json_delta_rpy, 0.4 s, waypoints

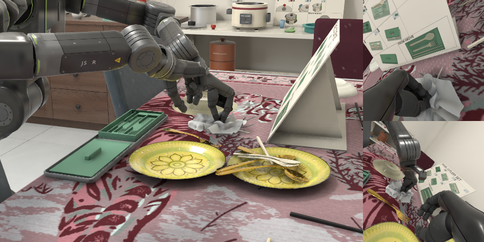R 459 -255 887, 21 27 -94, 58 74 34, 18, tips 15 30 124, 24 63 125, 6 63 125, -10 40 66, -21 39 59. L 545 -31 771, 1 0 -100, -97 -26 -1, 0, tips 15 -40 125, 24 -49 125, 3 -46 125, -10 -43 56, -22 -42 51. Base. Camera 479 -1302 1197, -3 95 -32, 100 3 -1

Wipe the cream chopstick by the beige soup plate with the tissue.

{"right": {"position": {"x": 0.3, "y": 0.1, "z": 0.2}, "rotation": {"roll": -0.1, "pitch": 0.0, "yaw": 0.0}, "thumb": {"thumb_x": 0.2, "thumb_y": -0.5, "thumb_z": -0.2}, "middle": {"middle_x": 0.0, "middle_y": -0.1, "middle_z": 0.0}, "ring": {"ring_x": 0.0, "ring_y": 0.0, "ring_z": -0.6}, "little": {"little_x": -0.6, "little_y": -0.2, "little_z": -0.8}}, "left": {"position": {"x": -10.8, "y": 9.0, "z": -2.0}, "rotation": {"roll": 0.1, "pitch": 0.5, "yaw": 0.0}, "thumb": {"thumb_x": 2.5, "thumb_y": -20.6, "thumb_z": -7.8}, "index": {"index_x": -2.9, "index_y": 8.2, "index_z": -3.2}, "middle": {"middle_x": 1.8, "middle_y": 7.2, "middle_z": -4.3}, "ring": {"ring_x": 0.3, "ring_y": 0.4, "ring_z": 0.0}, "little": {"little_x": 0.5, "little_y": 0.3, "little_z": -0.6}}, "base": {"forward": 0.0, "left": -0.1, "turn_left": 0.0}}
